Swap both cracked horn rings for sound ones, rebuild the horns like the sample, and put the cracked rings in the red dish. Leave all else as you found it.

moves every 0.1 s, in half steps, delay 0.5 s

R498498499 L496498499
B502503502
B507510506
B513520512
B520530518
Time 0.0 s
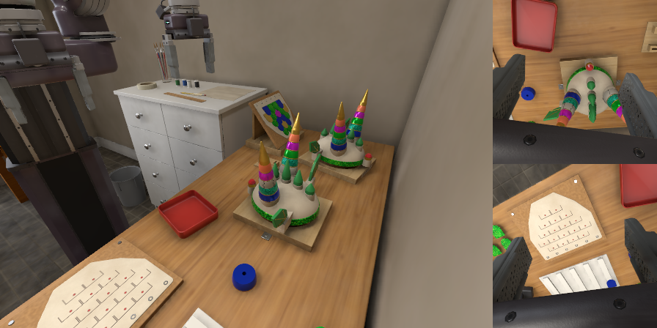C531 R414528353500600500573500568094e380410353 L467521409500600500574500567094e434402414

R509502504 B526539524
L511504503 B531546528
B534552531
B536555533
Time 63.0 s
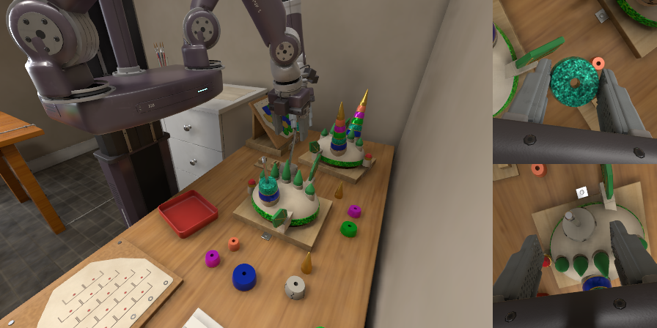C531 R532564401516597517580498439068e480453381 L550574443509587452402498478047e523458464

hold
hold
hold
R498508494
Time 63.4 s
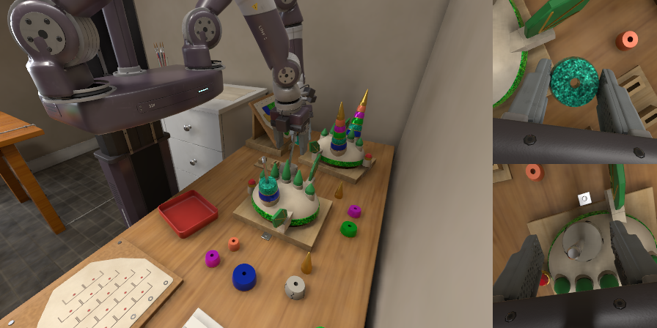C531 R534576403515598516580498439068e485462384 L553592452510588454402500479047e528474472

R497520490
R494538487
R494548485
R492544486
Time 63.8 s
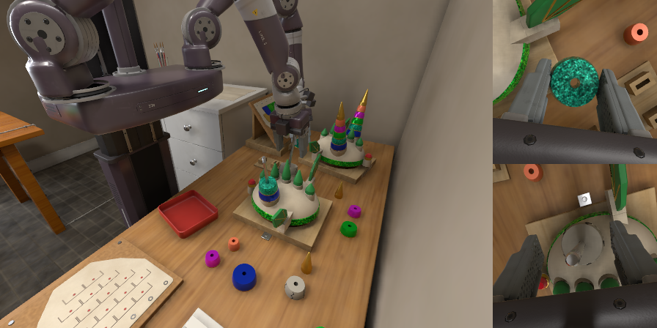C531 R534577403516597516580497439068e485463384 L554594453510588454402500478047e528477473

R493530489
R495518495
R495512497
hold
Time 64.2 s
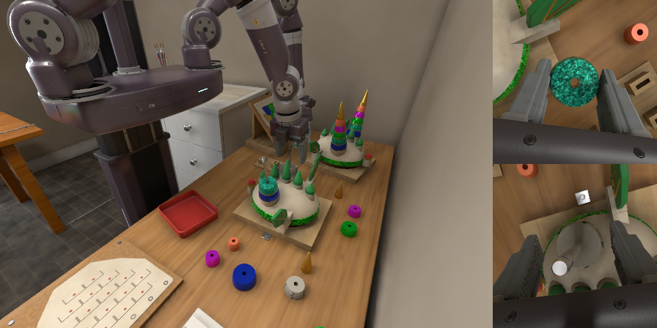C531 R533583401515597516579498439068e487467383 L554594453510588454402500478047e529477473

hold
R498498499
R498498499500500500460
R498498499500500500460
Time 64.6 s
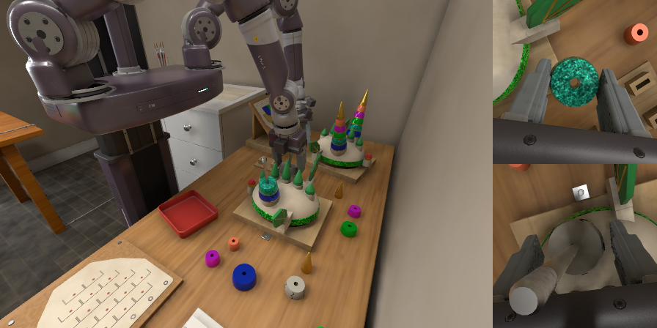C531 R532589399515597516579497439068e488473382 L554594453510588454402500478047e529477473

R498498499500500500460
R498498499499500498490
R498498499499500498490
R498500499500500500490
hold
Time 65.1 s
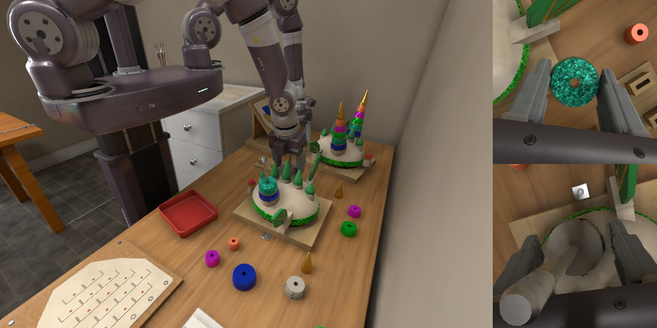C531 R532590399515598516580497439066e489473382 L554594453510588454402500478047e529477473

hold
hold
hold
R499484502
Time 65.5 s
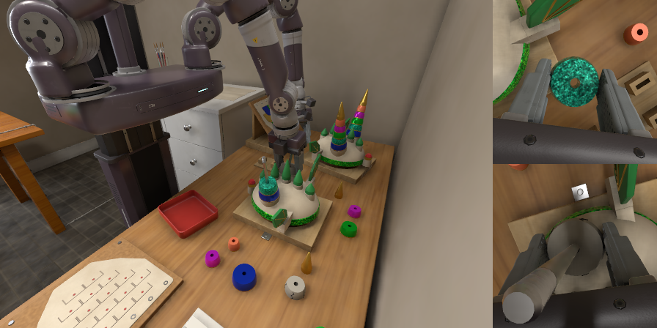C531 R532590399516597516580497439054e488473382 L554594453510588454402500478047e529477473

R502464508
R506434515
R508410521
R510394522
R511390524
R513388524
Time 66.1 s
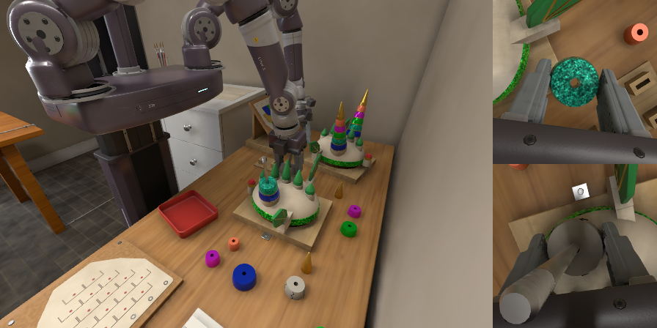C531 R533589399515598516579497439054e488473382 L554594453510588454402500478047e529477473

R512394520
R516418498501504498500
R523452471505508495500
R526502443507510494500
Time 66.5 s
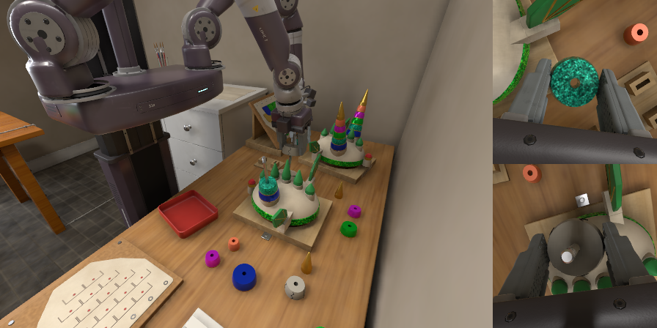C531 R535573403516597516579497439054e484460384 L554594453510588454402500478047e529477473

R527542424507512494500
R524564415506512492500
R524564413506512490500
R524564413508514490500
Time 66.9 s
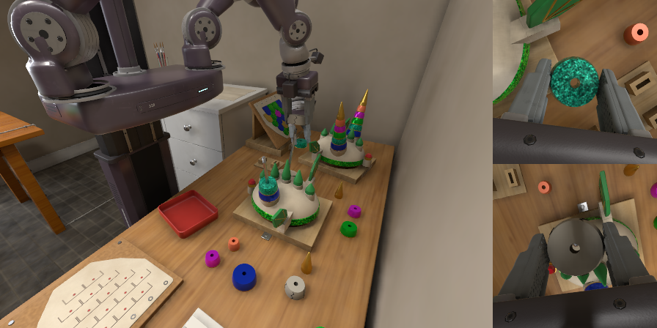C531 R538552406517597516579497439054e478449384 L554594453510588454402500478047e529477473

R521564411508514492500
R523564411508514492500
R526564412506514492500
R526564412506514492500
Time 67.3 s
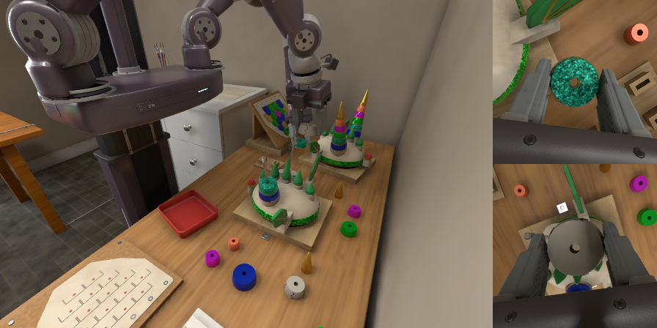C531 R544558392522596519574497432054e482453375 L554594453510588454402500478047e529477473

R524564413508514492500
R523564411508514492500
R522566413506512492500
R519572426504510493500
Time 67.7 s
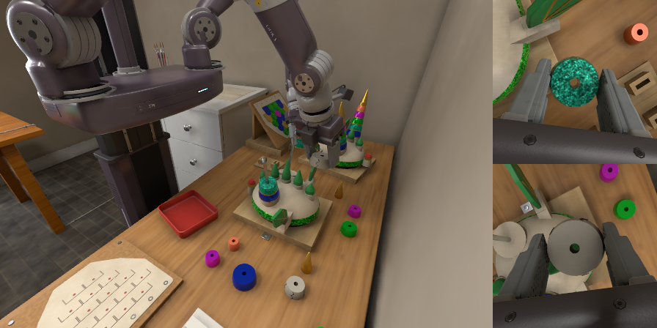C531 R549571374529593522567497426054e487464364 L554594453510588454402500478047e528477473

R514578444505510495500
R508586467
R502586483
R499574496
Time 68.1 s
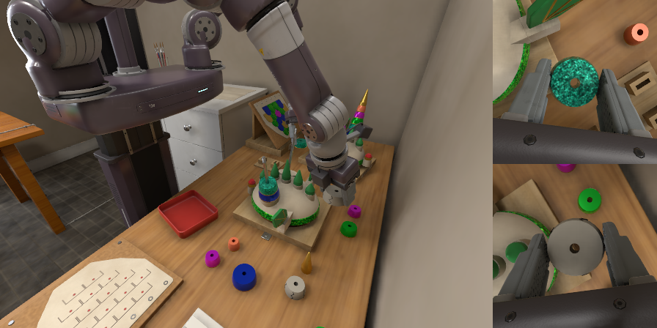C531 R555585356535590524559499419054e490480351 L554594453510588454402500478047e528477473

R498558501
R498538501
R498522501
hold
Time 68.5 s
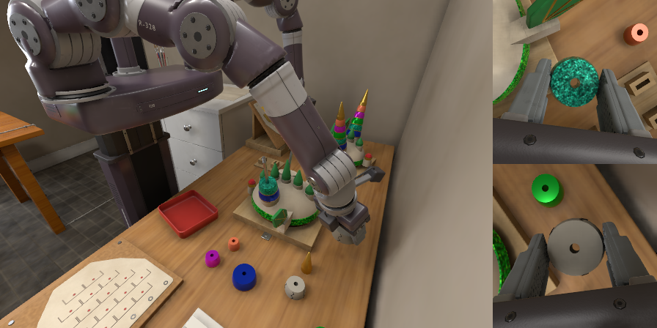C531 R558602344539589526554501416054e490499344 L554594453510588454402500478047e528477473

R498500501499500498514
hold
hold
hold
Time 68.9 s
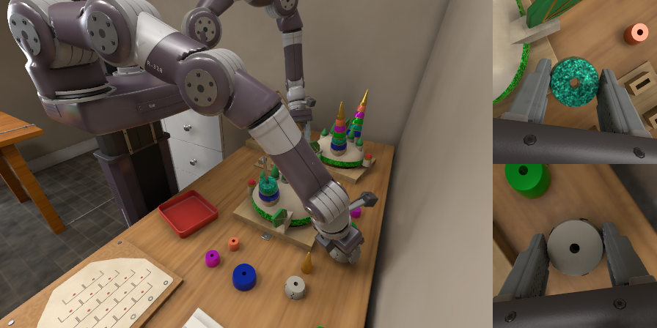C531 R558614344539589525554500416054e489513344 L554594453510588454402500478047e528477473

hold
hold
R498482499
R495460497
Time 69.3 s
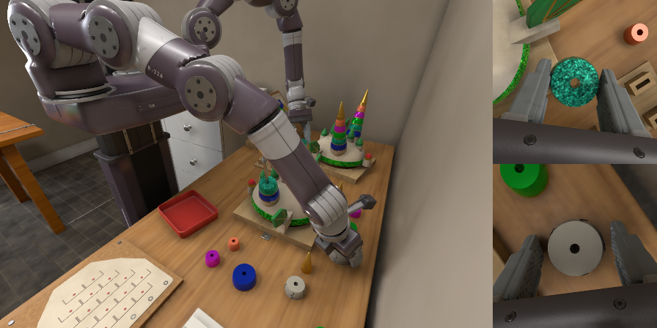C531 R558616344540588525554500416068e489515344 L554594453510588454402500478047e529477473

R484430496500496500500
R467410492500492500500
R444404486500488500500
R424410481500484500500
R415416478501480502500
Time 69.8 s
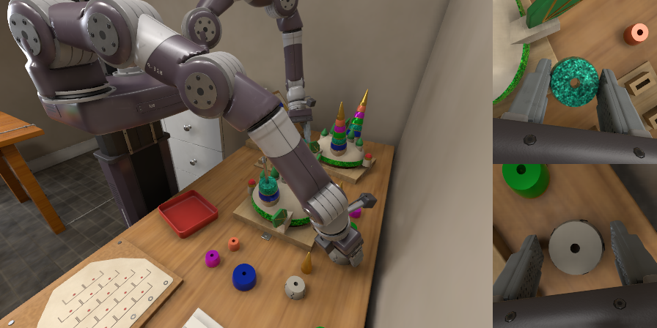C531 R558613344540588525554500416068e489514344 L554594453510588454402500478047e528477473

R413420478501478502500
R411420479501478502500
R411422477501478502500
R406426476501478502500
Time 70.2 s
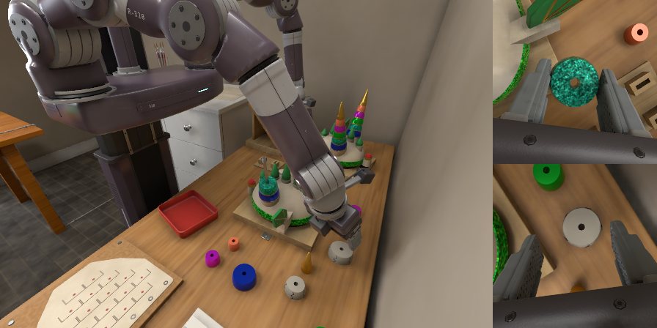C531 R551596342539588527559499419068e488494342 L554594453510588454402500479047e529477473

R404444476501478502500
R410494475501484502500
R419548476501490502500
R432586479
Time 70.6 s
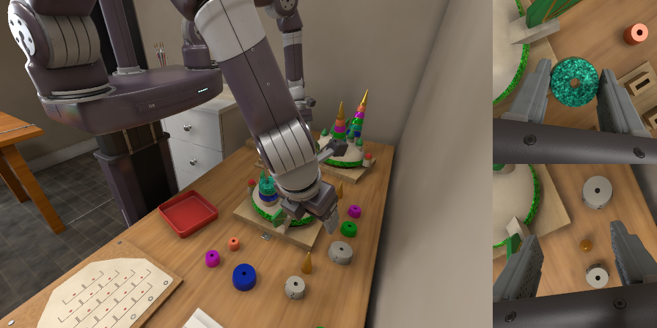C531 R533579337535588532570499428068e479473337 L554594453510588454402500479047e529477473

R443598482501498502500
R448600483
R451594486
R462572490
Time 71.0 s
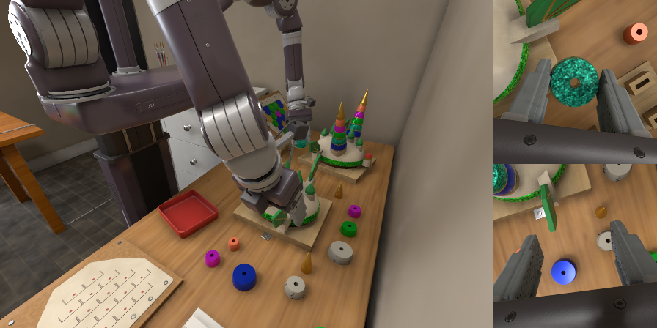C531 R515573332530588536578499438068e469461332 L554594453510588454402500478047e529477473

R473548493
R486522494
hold
hold
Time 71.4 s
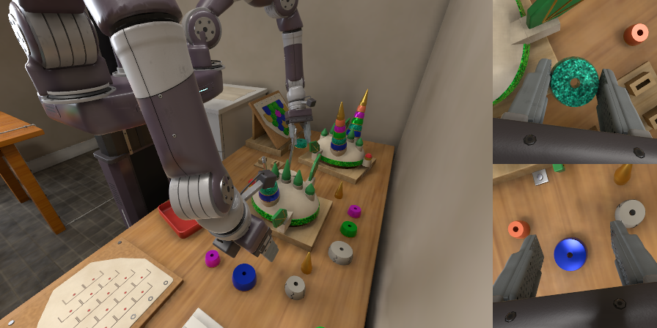C531 R504593329529588538579500439068e467476325 L554594453510588454402500478047e529477473

hold
R497508505
R496522507
R494540508
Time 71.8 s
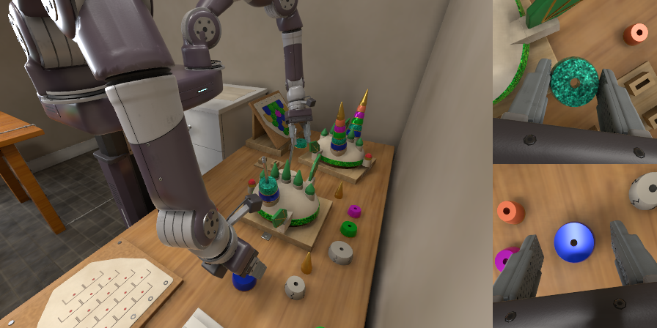C531 R499602328529588537579500439068e465485322 L554594453510588454402500478047e529477473

R495552504
R497548503
R498536501
R498522499
R498512499
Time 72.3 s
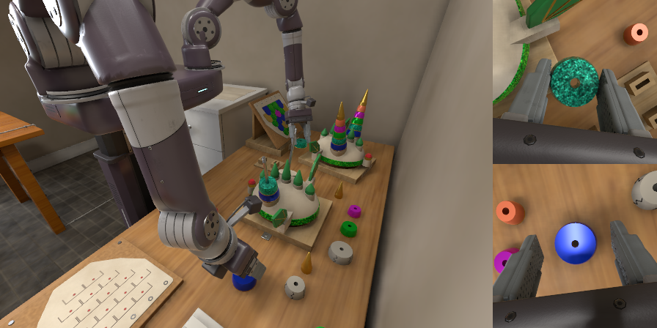C531 R499604329528588537579500439068e466487322 L554594453510588454402500478047e529477473

R499504498
hold
hold
R498498501500500500460
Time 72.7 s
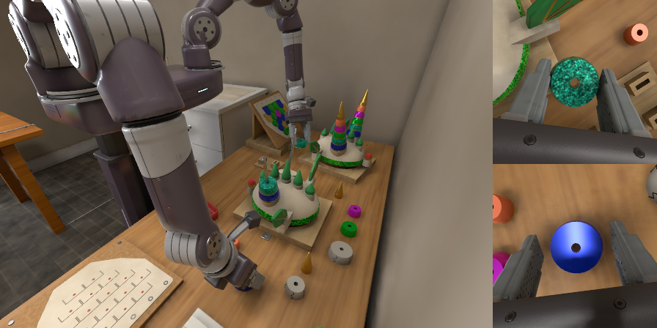C531 R499614329528588537579500439068e466497322 L554594453510588454402500478047e529477473

R496498501500500500460
R498498501500500500460
R498500499499500498490
R498500501499500498490
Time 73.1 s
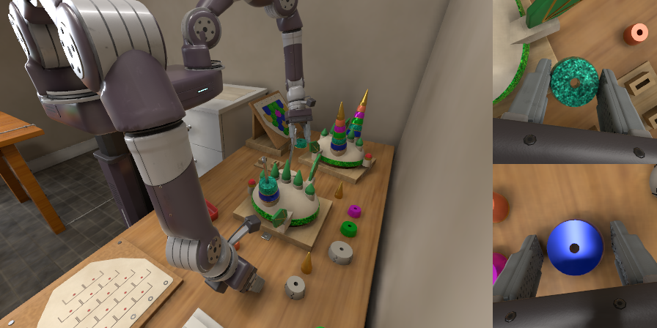C531 R499616329528588537579500439068e466498322 L554594453510588454402500478047e529477473

R498500501500500500490
R498500501
hold
hold
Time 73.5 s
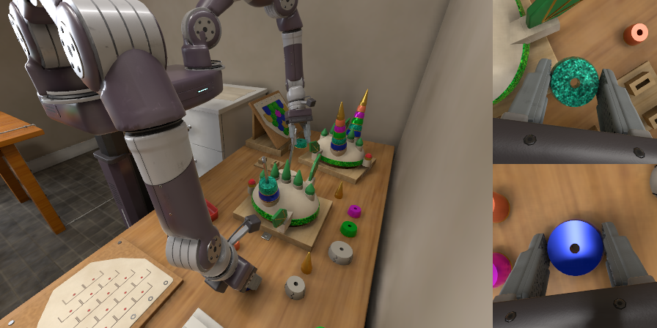C531 R499616329528588537579500439053e466498322 L554594453510588454402500478047e529477473

hold
hold
R498482501
R498460501
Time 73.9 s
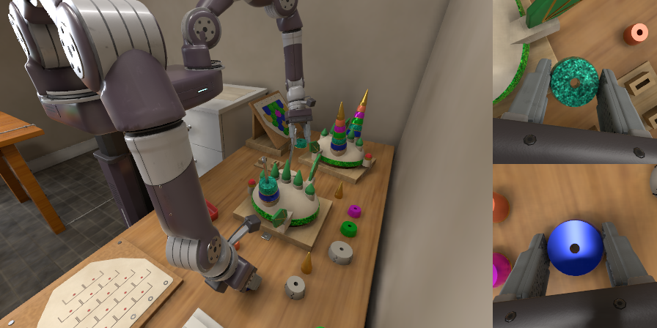C531 R499616329528588537579500439053e466498322 L554594453510588454402500478047e529477473

R498428499
R496402501
R496386501
R497382503
R498380501
R498380501
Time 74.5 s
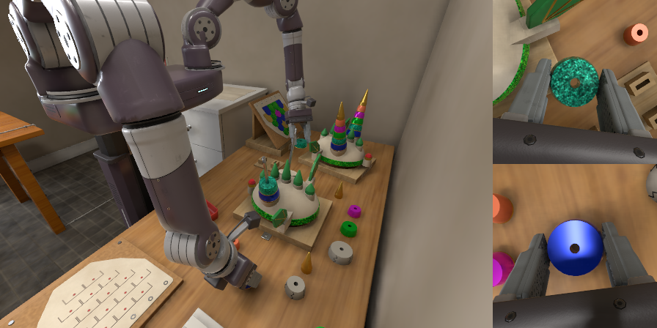C531 R499612329529588537579500439053e466495322 L554594453510588454402500478047e529477473

R498380501
R497380505
R502386514501498502500
R510396530
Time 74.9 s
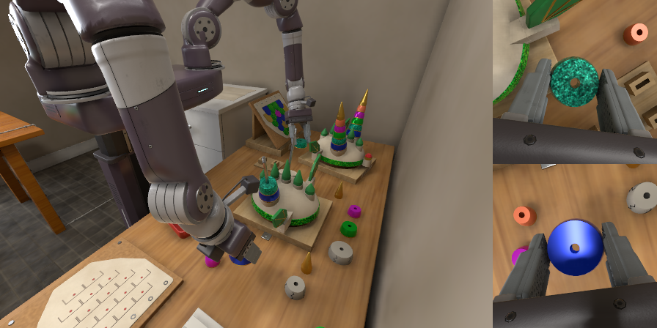C531 R498591329529589536579499438053e463474324 L554594453510588454402500478047e529477473

R525430560497498505500
R538464587493498506500
R547486603493500506500
R548494607493500504500
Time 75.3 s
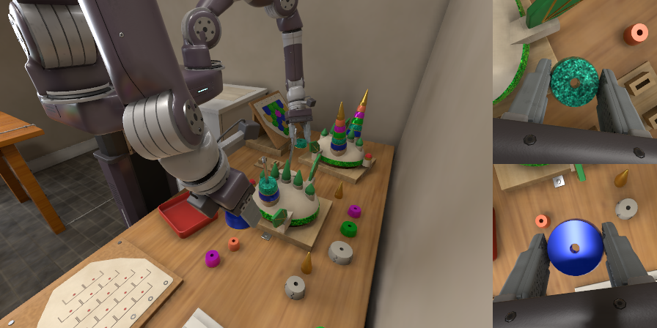C531 R499566329529589536579499438053e457453330 L554594453510588454402500478047e529477473

R545498606493500504500
R545498604491500505500
R545498604493500504500
R545496606493500504500
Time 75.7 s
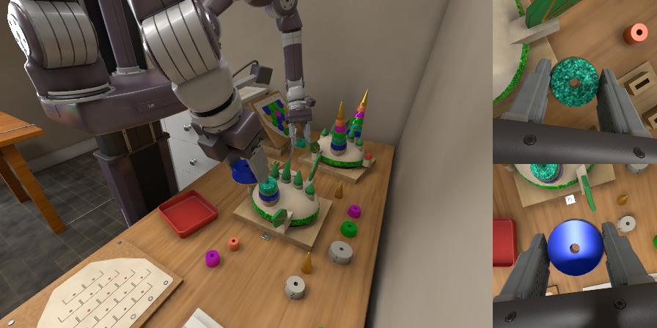C531 R504551340526591533579500439053e456441342 L554594453510588454402500478047e529477473

R547496605493500506500
R547498605491500506500
R544498602491500505500
R541496597493500504500
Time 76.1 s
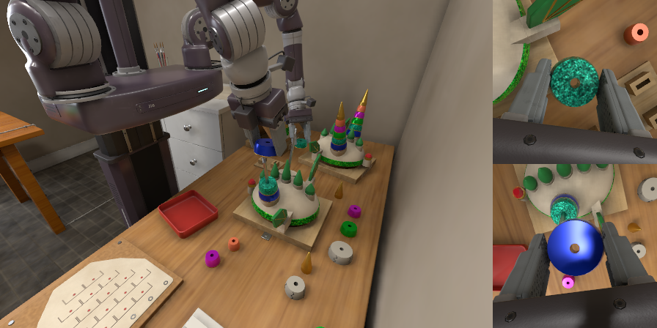C531 R514551362522594527579499439053e462439356 L554594453510588454402500478047e529477473

R533496576494500502500
R522498550496500501500
R510498522
hold
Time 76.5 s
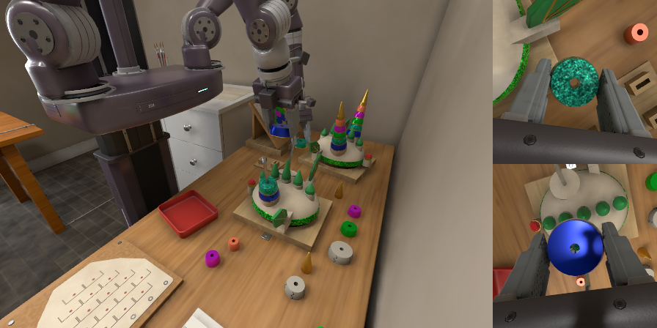C531 R524551384518596521579498439053e470441370 L554594453510588454402500478047e529477473

R498498501
hold
hold
R505504509
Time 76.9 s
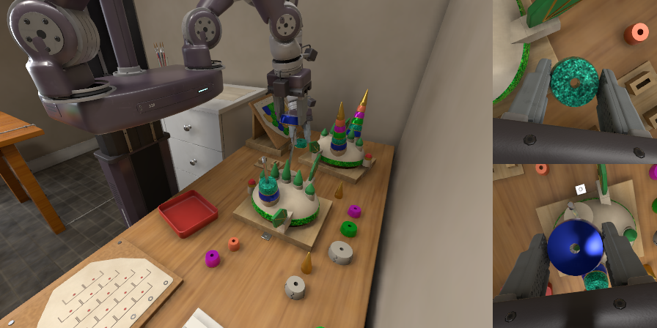C531 R532551400515597516580497439053e475444380 L554594453510588454402500478047e529477473

R514508521
R521514532
R523516533
R516518521
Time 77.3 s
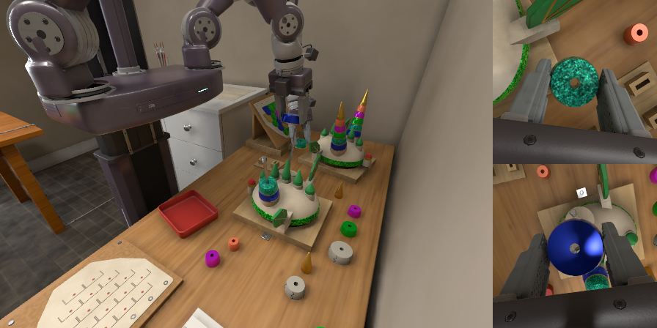C531 R532551401516597516580497439053e475445380 L554594453510588454402500478047e529477473

R504518505
R495520497
R494524493
R491536490
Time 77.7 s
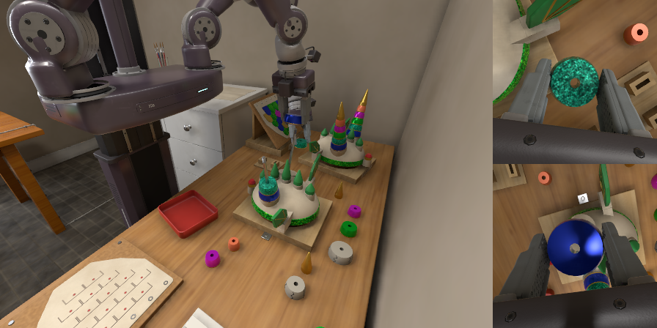C531 R535553404515598516580498440053e477448383 L554594453510588454402500478047e529477473

R490552486
R487570483
R486580481
R486584481
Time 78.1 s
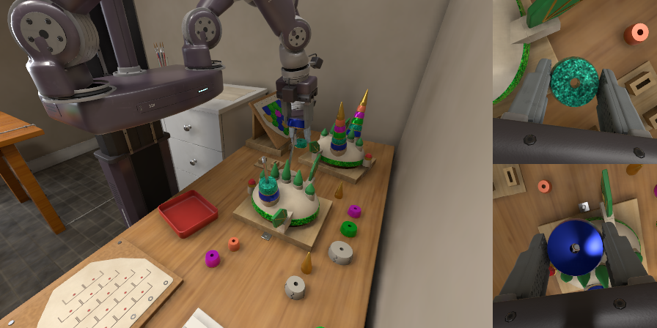C531 R537557407516597516580497439053e480452384 L554594453510588454402500478047e529477473

R486582481
R489568482
R492552488
R494532491
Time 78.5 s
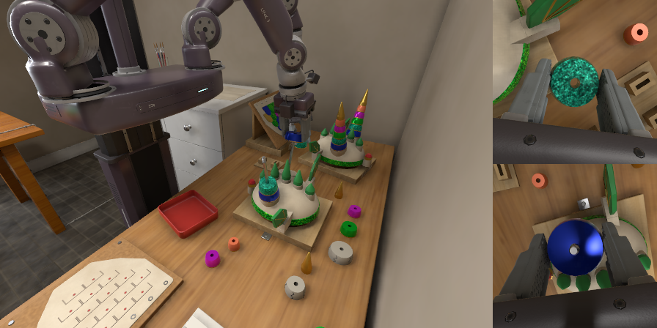C531 R536568404515597516580498440053e483458384 L554594453510588454402500478047e529477473

R496518495
hold
R498502499500500500515
hold
